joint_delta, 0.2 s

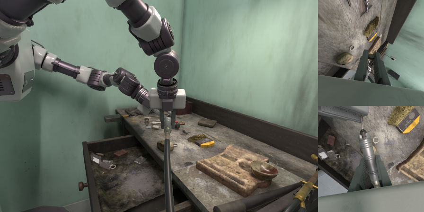R joints -51 139 26 98 -34 22 86, 560 -313 855, 17 20 -96, 86 -51 5, 25. L joints 66 0 -73 81 -34 -42 0, 623 -235 856, 59 -60 -53, 47 -28 84, 16. Torso joints 607. Camera 272 -798 1076, 45 86 -25, 89 -45 3

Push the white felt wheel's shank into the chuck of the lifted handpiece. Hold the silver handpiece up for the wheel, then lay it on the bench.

R501500500501500499501475 L500498498494504502497484
